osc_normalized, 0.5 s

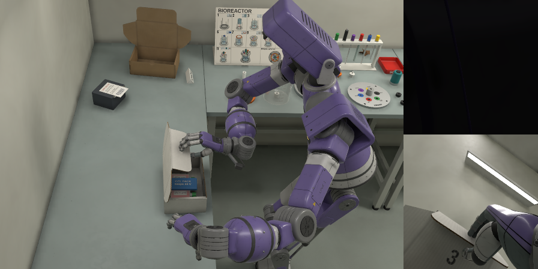R 491 31 1007, 88 3 -48, 48 2 88, 29, tips 15 25 123, 18 67 125, 6 71 126, -12 65 122. L 489 444 1063, 9 -16 -98, -50 85 -18, 96, tips 15 12 123, 21 -104 125, 4 -106 125, -13 -107 122. Base. Camera 525 1183 2137, -6 -74 -67, -100 4 4

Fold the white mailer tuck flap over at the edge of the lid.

[0.057, 0.002, -0.173, 0.000, 0.000, 0.000, 0.42, -0.001, 0.028, 0.006, 0.014, -0.014, -0.001, -0.014, -0.019, -0.004, 0.002, 0.012, 0.003, 0.000, 0.000, 0.000, 0.000, 0.000, 0.000, -1.00, 0.000, 0.000, 0.000, 0.000, 0.000, 0.000, 0.000, 0.000, 0.000, 0.000, 0.000, 0.000, 0.000, 0.000, 0.000]
